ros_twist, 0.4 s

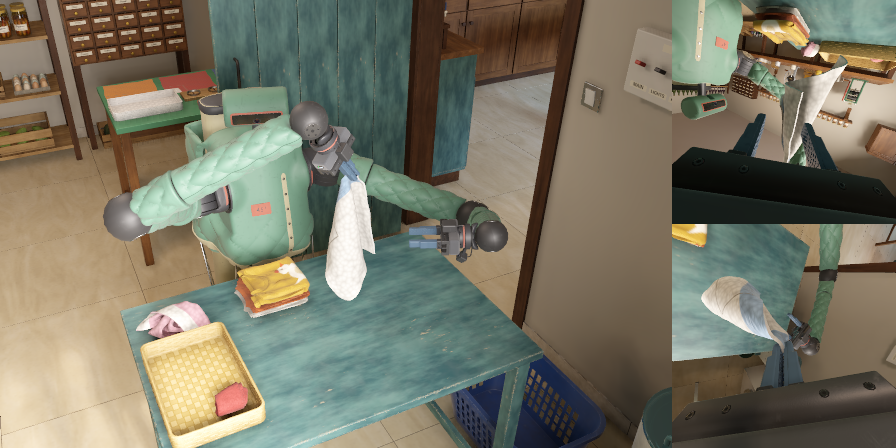R 671 6 493, -1 57 -82, -41 75 52, 3. L 705 179 269, -56 -82 -7, 83 -56 0, 50. Base. Camera 1937 -736 1282, -74 40 -54, 48 87 -1

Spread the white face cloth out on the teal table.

right_twist: {linear: {x: 0.001, y: 0.000, z: 0.000}, angular: {x: 0.00, y: 0.00, z: 0.00}}
right_gripper: {position: 0.002}
left_twist: {linear: {x: 0.012, y: -0.036, z: -0.020}, angular: {x: -0.05, y: 0.04, z: -0.20}}
left_gripper: {position: 0.047}
cmd_vel: {linear: {x: 0.000, y: 0.000}, angular: {z: 0.000}}
